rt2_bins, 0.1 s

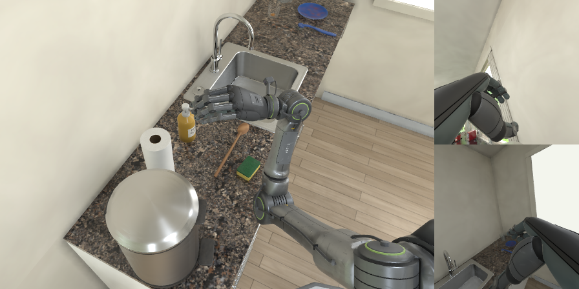R 673 -513 605, 58 55 -60, 81 -47 35, 114, tips 18 -13 147, 25 124 148, 5 125 149, -15 125 145, -33 123 122. L 594 460 542, 22 86 -46, 13 -49 -86, 56, tips 18 -19 148, 25 -93 149, 5 -92 150, -15 -94 145, -33 -96 130. Camera 40 634 1164, 56 -22 -80, -32 -95 4

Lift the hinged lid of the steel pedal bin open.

0 128 128 128 128 128 128 0 128 128 128 128 128 128 128 128 128 128 128 128 128 128 128 115 127 113 135 134 139 130 128 128 128 128 128 128 128 128 128 128 128 128 128 128 128
